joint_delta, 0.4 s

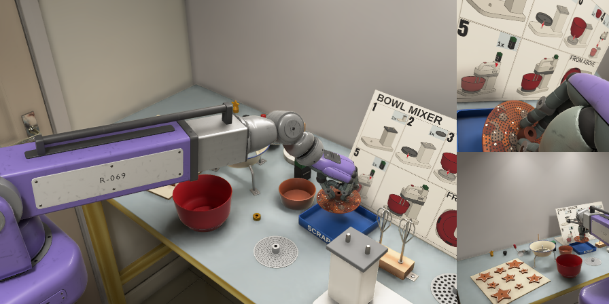R joints 19 84 88 -23 -48 40, 685 -262 947, 8 -3 -100, 67 -74 7, 9, tips 16 35 122, 24 60 122, 6 58 123, -8 28 64, -17 31 57. Torso joints 698. Base. Camera -107 -759 1683, 57 61 -56, 71 -71 -5

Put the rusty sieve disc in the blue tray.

R512479521515481477491t500513496i499495499m500492497r500500499l500500501 B500500500
